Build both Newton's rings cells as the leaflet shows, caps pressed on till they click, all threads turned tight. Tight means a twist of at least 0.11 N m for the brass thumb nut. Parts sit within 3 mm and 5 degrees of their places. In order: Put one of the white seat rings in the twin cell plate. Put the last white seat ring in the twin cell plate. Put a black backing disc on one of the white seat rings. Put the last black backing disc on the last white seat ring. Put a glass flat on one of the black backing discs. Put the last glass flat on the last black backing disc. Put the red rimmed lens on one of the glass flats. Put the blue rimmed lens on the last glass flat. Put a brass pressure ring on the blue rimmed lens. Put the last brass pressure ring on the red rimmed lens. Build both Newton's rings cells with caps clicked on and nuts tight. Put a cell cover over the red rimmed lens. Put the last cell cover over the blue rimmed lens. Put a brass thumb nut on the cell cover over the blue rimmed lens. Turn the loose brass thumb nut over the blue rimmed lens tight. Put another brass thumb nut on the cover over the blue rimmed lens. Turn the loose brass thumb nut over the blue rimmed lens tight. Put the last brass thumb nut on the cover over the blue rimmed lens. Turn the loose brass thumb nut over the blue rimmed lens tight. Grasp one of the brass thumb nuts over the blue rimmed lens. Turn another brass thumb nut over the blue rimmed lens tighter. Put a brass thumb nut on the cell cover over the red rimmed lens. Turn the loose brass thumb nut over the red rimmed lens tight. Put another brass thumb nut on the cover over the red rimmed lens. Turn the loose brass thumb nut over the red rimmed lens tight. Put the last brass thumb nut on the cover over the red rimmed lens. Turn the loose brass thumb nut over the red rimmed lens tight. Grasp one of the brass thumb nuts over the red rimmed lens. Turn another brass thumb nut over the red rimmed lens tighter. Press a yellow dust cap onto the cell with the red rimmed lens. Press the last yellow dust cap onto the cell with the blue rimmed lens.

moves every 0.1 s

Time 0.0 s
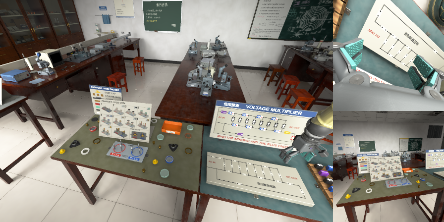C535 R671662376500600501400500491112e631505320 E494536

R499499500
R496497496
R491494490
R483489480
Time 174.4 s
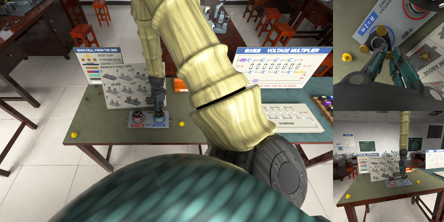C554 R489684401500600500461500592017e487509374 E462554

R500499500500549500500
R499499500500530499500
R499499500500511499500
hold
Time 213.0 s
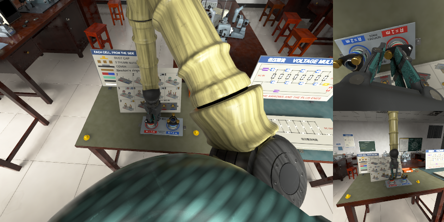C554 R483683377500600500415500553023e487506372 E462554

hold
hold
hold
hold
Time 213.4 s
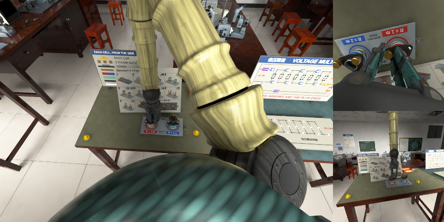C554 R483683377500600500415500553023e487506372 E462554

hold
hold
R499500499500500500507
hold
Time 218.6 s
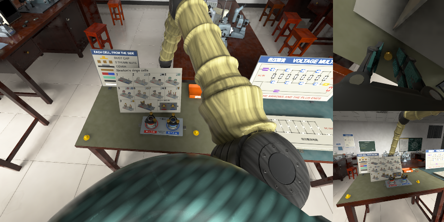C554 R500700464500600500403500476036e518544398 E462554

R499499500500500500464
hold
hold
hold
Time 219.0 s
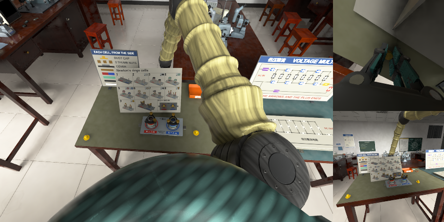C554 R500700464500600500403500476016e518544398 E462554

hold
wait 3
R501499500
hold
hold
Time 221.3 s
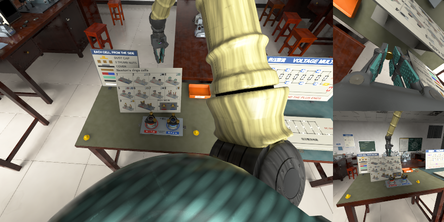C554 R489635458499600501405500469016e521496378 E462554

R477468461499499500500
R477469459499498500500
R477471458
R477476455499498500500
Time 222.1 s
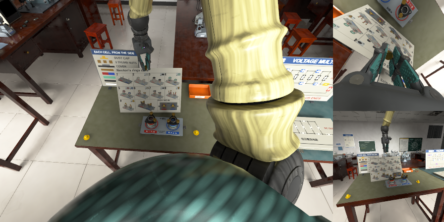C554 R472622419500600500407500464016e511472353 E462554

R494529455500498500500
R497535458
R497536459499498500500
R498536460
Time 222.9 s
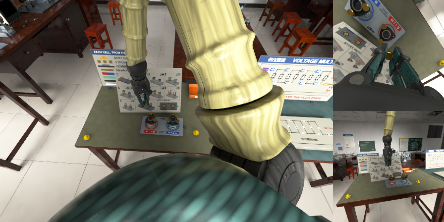C554 R470654384500600500408500460016e492481354 E462554

R498547474
R499549485
R500547494
R500536498
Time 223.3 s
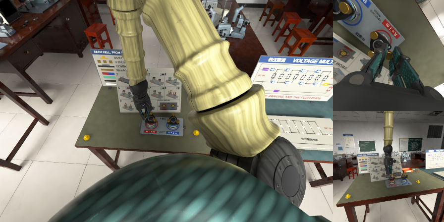C554 R470676378500600500408500460016e481497362 E462554

R501523499
R501510499
R500502499500499500500
hold
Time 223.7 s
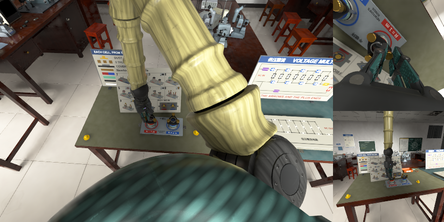C554 R470680378500600500409500459016e479503365 E462554

R500500500500500500500
hold
R499503500
R498507500
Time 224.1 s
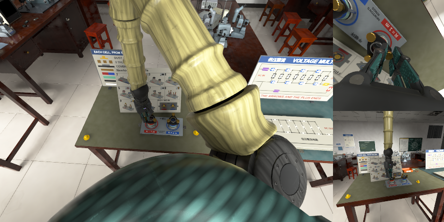C554 R469681378500600500409500459016e479504365 E462554

R499508500
R500507500
hold
hold
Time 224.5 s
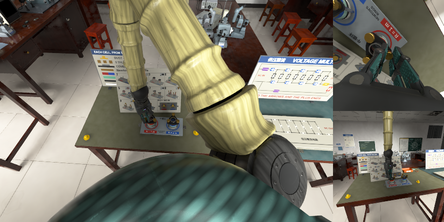C554 R469683378500600500409500459016e478506366 E462554

R500502500500500500510
R500502500500500500507
hold
hold
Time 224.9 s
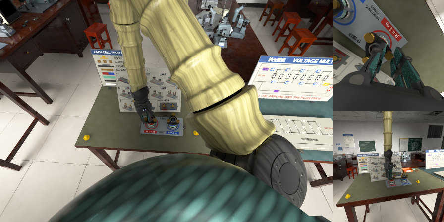C554 R469684378500600500409500459023e478506366 E462554

hold
hold
hold
R502500488
R505499478
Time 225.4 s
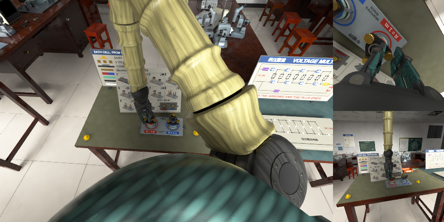C554 R470684376500600500409500459023e477506366 E462554

R508499484
R507499497
R501500513
R493500523
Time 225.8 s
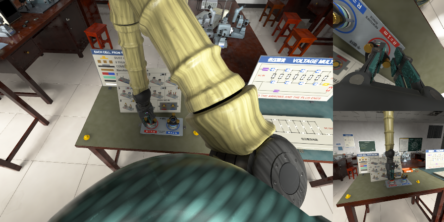C554 R472683374500600500409500459024e478506367 E462554

R490500528
R490500526
R490500515
R492500501
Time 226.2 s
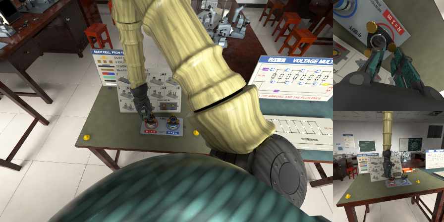C554 R467683383500600499409499459023e479507368 E462554

R498500487
R506499477
R509499472
R509499473
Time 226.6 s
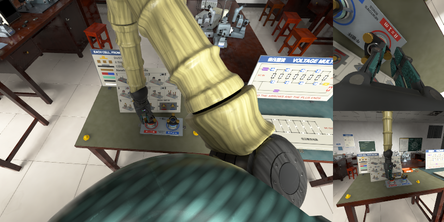C554 R469683376500600500409500459025e476506365 E462554

R509499484
R508499498
R501500512
R494500522
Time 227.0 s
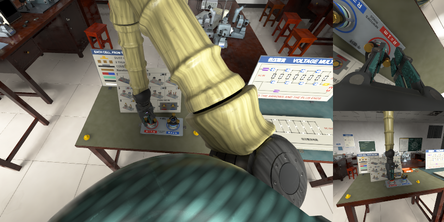C554 R472683374500600500409500459024e478506366 E462554

R490500527
R490500526
R491500515
R492500501
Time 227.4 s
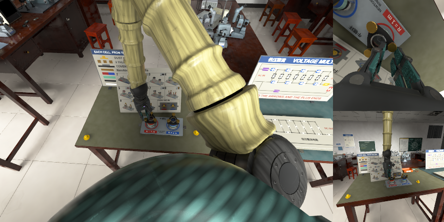C554 R468683383500600499409499459023e479507368 E462554

R498500487
R506500477
R509500472
R509499474
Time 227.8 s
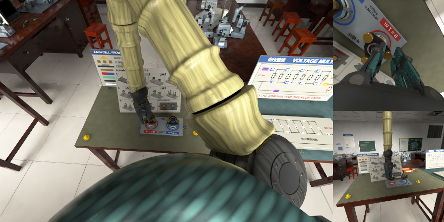C554 R469683376500600500409500459024e476506365 E462554

R509499484
R508499497
R501500512
R494500522
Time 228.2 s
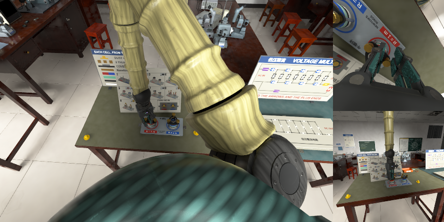C554 R472683374500600500409500459024e478506366 E462554

R491500527
R490500526
R491500515
R492500501
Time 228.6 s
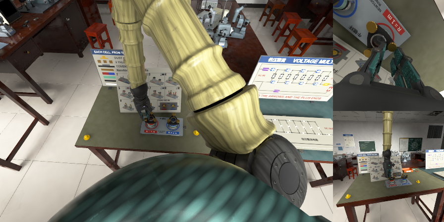C554 R467683383500600499409499459023e479507368 E462554

R498500487
R506499477
R509499472
R510499473
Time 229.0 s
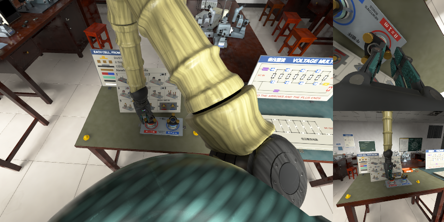C554 R469683377500600500409500459024e476506365 E462554

R510499484
R508499496
R501500512
R494501522
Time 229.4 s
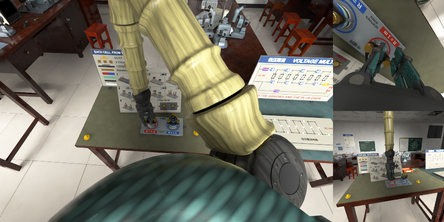C554 R472683373500600500409500459024e478506366 E462554

R490501528
R489500528
R489500517
R492500504
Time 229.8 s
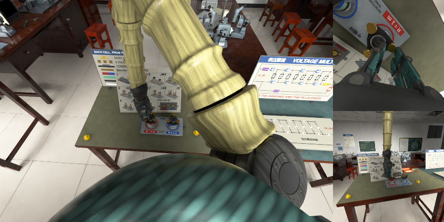C554 R467683383500600499409500459023e479507368 E462554

R500500489
R509500481
R509500484
hold
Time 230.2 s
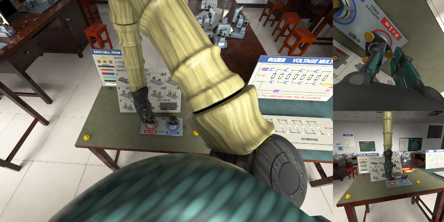C554 R469683378500600500409500459023e477506366 E462554

hold
R500500500
hold
hold
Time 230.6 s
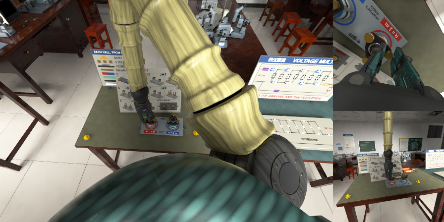C554 R469683378500600500409500459023e477506366 E462554

R500500500500500500477
hold
R500500500
hold
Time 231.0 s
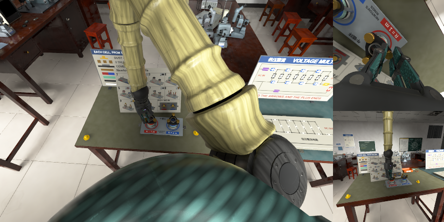C554 R469683378500600500409500459017e478506366 E462554

R500500500500504500500
R500500500500523500500
R500500500501543500500
R500500500501552500500
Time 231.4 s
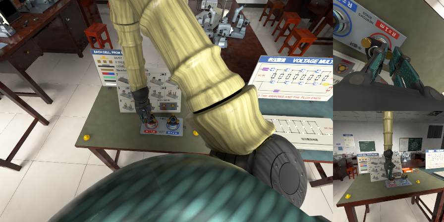C554 R469683378500600500400500491016e477506366 E462554

R499500500500554500500
R499500500500554500500
R499500500500554499500
R499500500500555499500
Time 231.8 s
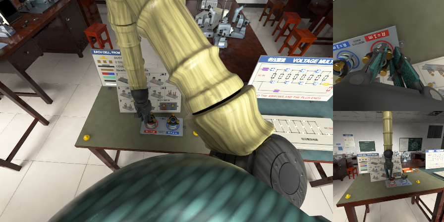C554 R469683378500600500426500567017e475506364 E462554

R499499500501554500500
R499499500501553500500
R500500500500550500500
R499500500500531500500
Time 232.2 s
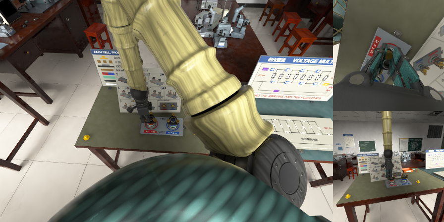C554 R469683378500600500495500600017e472507363 E462554

hold
hold
R499500500500501500518
hold
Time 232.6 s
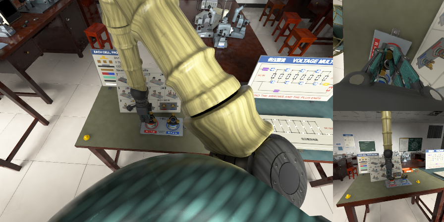C554 R469683378500600500505500600021e471507362 E462554

hold
hold
R501498499
R501491499500499500500
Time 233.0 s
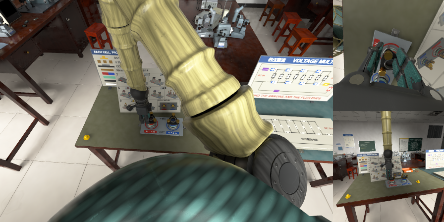C554 R469683378500600500505500600035e471506362 E462554

R501485500500496500500
R503486500500481500500
R505492499500464500500
R507497499500456500500
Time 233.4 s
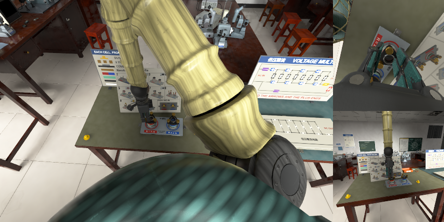C554 R471678378500600500476500597035e474502360 E462554

R509499500500453500500
R509500500500452500500
R508500499499452500500
R507500499499452500500
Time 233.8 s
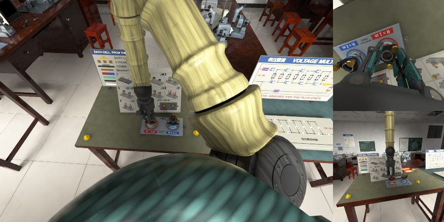C554 R474678377500600500417500556035e480501364 E462554

R508500499500452500500
R508500499500452500500
R508499499500453500500
R508499499500453500500
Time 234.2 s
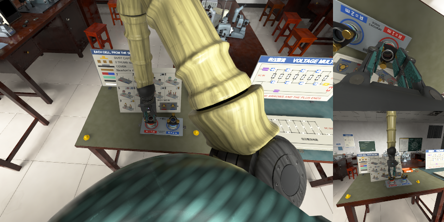C554 R478678377500600500401500485035e484501366 E462554

R509500499499453500500
R509500499499453500500
R508500499500454500500
R507503499500457500500
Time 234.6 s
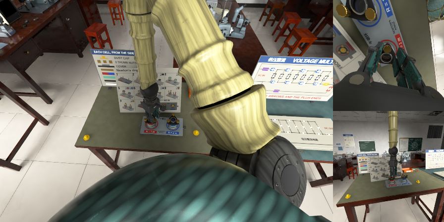C554 R482678377500600500436500423035e487500368 E462554

R506507499500463500500
R503512500500478500500
R501514500
R500509500
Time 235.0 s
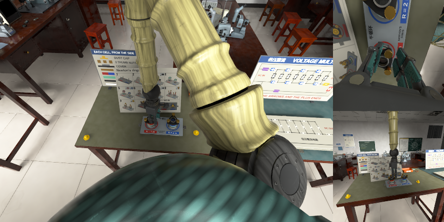C554 R483683377500600500468500405035e485505370 E462554

hold
hold
R500499499
R500500499500500500466
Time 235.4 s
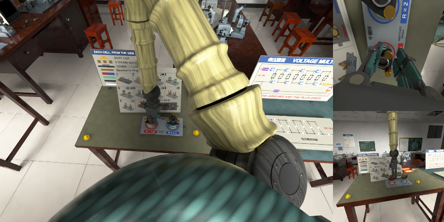C554 R483683377500600500467500406035e485506371 E462554

R499500500
hold
hold
R499499499500504500500
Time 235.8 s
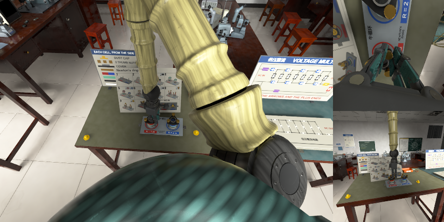C554 R483684377500600500467500405016e485506371 E462554

R499499499500522500500
R499499499500542500500
R499499499500552500500
R499499499501554500500
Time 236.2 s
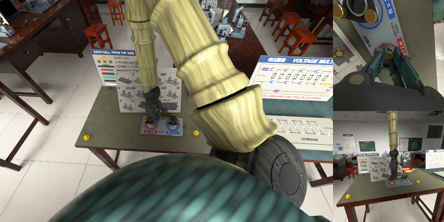C554 R483683377500600500425500434017e486506371 E462554

R499500499501554500500
R499500499500554500500
R499500499500554500500
R499500499500550500500
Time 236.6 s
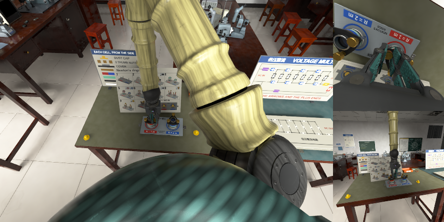C554 R483684377500600500400500509017e486506371 E462554

R499499499500532500500
hold
hold
R499499499500501501518
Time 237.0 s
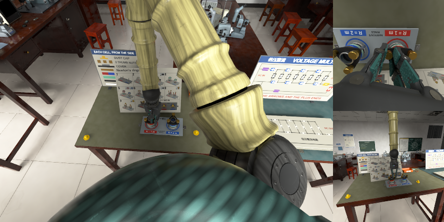C554 R483684377500600500406500535016e487506371 E462554

hold
hold
hold
R500499500
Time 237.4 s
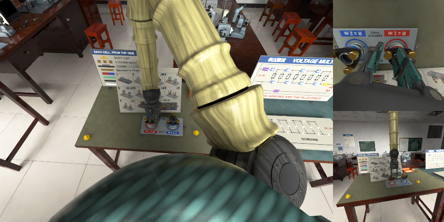C554 R483683377499600500407499536034e488506372 E462554

R500492500
R500484500500496500500
R498486502500480500500
R497493505500464500500
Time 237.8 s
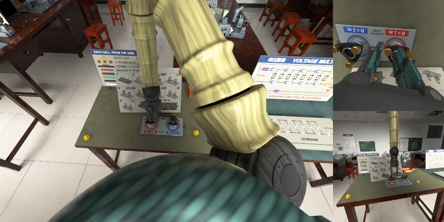C554 R483679377499600500403499523034e488501370 E462554

R497498507500455499500
R497500508500452500500
R496500507499451500500
R497499506500452500500
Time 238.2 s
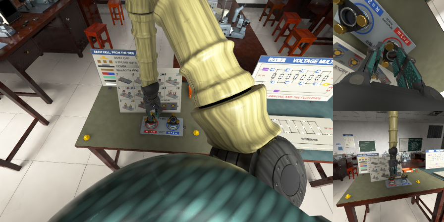C554 R482678380500600500412500453034e489501369 E462554

R496499507500452500500
R496500507500452500500
R496500507500451500500
R497500507500452500500
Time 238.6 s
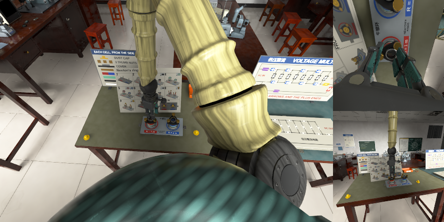C554 R480678383500600500468500405034e491501371 E462554

R497500507500452500500e517502510
R497500507500452500500e522503512
R496500508500451501500e523503512
R496500507499452500500e524505513
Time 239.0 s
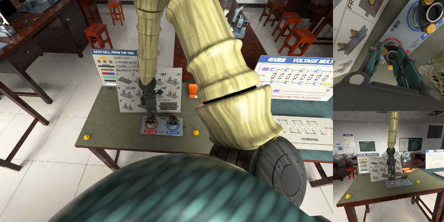C554 R478678387500600500541500409034e499502375 E462554

R496502506499456500500e523508514
R497506506500462500500e519511514
R499512503500477501500
R500515501
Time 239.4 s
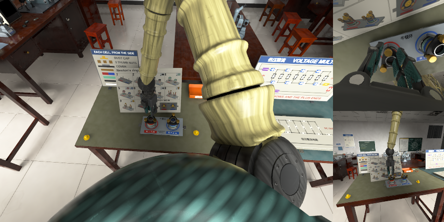C554 R477681389500600499582499443034e507507381 E462554

R499509500500499500500
hold
R500499499
hold
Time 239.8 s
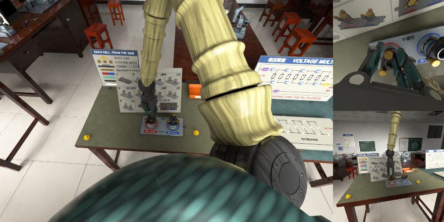C554 R477683389500600499583499444034e506509382 E462554

hold
hold
hold
R500500499
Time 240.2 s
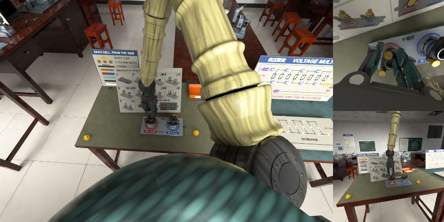C554 R477684389500600499583499444034e506509382 E462554

hold
hold
hold
R499500500500483500500
